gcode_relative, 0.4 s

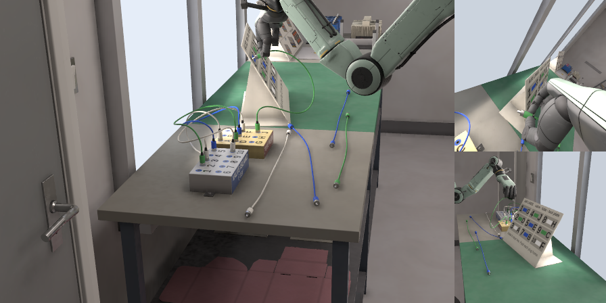R 634 -275 243, 6 1 -100, 31 -95 1, 0, tips 22 42 128, 24 67 131, 8 54 76, -13 52 68. Base. Camera 274 1637 673, 23 -91 -35, -97 -23 -4

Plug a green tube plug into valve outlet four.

G91 G1 X86.8 Y41.5 Z38.0 A-4.9 B13.3 C22.0 S0.4
